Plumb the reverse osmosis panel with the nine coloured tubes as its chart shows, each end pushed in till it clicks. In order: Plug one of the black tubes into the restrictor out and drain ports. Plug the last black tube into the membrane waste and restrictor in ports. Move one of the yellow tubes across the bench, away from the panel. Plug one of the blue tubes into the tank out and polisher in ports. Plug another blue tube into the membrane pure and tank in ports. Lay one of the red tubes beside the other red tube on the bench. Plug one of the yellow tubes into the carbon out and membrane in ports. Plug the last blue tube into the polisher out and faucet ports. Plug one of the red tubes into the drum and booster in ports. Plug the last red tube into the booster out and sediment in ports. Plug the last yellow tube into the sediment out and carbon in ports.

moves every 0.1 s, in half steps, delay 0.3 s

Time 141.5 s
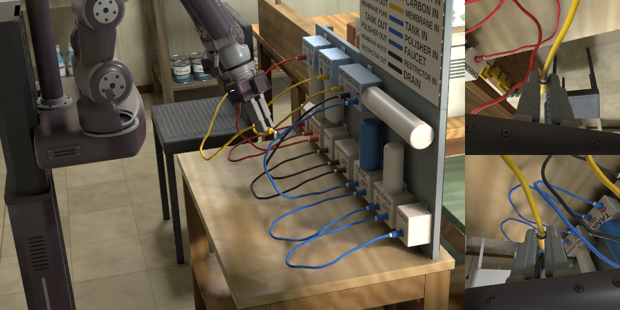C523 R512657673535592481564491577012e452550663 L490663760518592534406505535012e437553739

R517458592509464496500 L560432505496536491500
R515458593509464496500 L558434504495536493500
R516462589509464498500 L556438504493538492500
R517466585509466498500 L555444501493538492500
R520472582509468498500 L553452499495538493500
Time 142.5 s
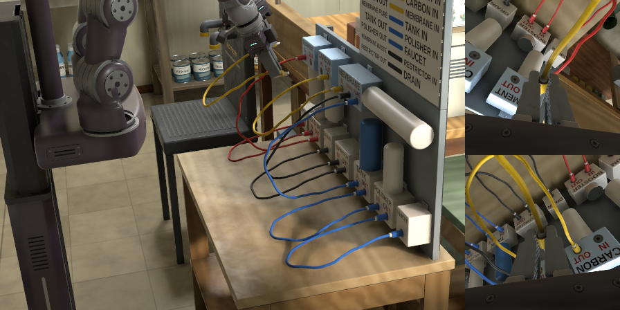C523 R522639719541590518508477597012e455549672 L521634761543590503449521583012e438546746

R553540550509474498500 L523572487493528496500
R555532540506480499500 L534560493495520497500
R551518527 L541536500496512499500
R546506516502496498500 L540512506
R527498506 L525500505
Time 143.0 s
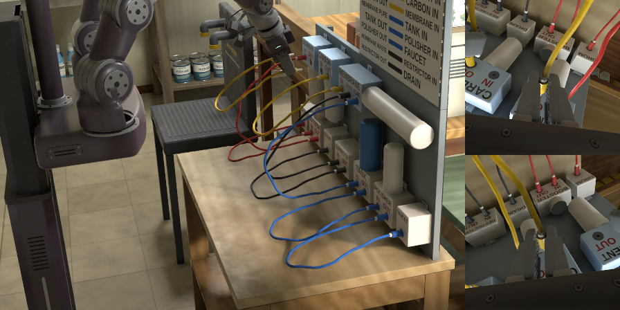C523 R532645734535588533484471594012e465558679 L527645758545588485474529592012e446554751

hold
hold
hold
hold
hold
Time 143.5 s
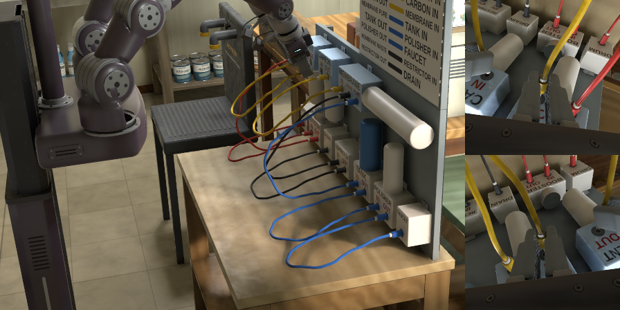C523 R542648738533587536479470593012e472565681 L536650759544588481479531593012e454560753

L499498496
R499498496 L499498496
hold
hold
hold
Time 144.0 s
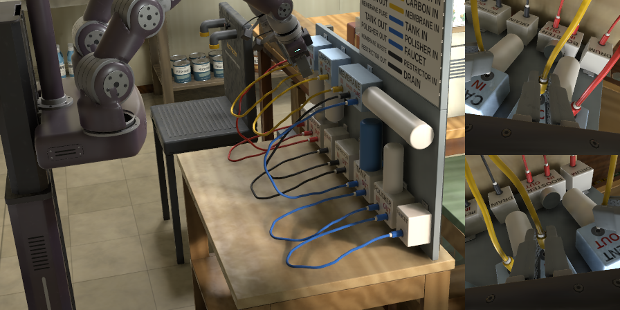C523 R542648738533587536479470593012e472565681 L536650759544588481479531593012e454560753

hold
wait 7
R500498498502500502500 L498498502
R503498496 L501498504
R505498497 L503498505
R506498499 L506498501500498498500
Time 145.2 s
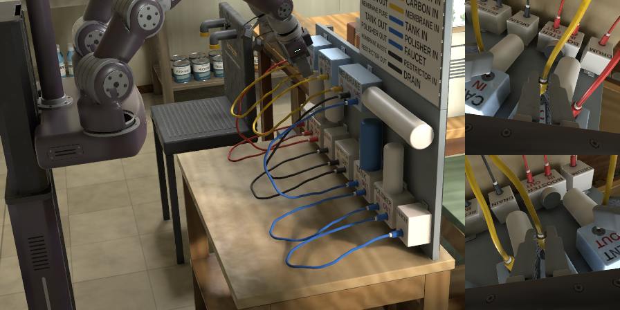C523 R542648738533587536479470593012e472566681 L536650759544588481479531593012e454560753

R508498500 L508498500
R512498501 L512498501
R516498501 L516496501
R520498504 L518498502
R527500506 L525498505
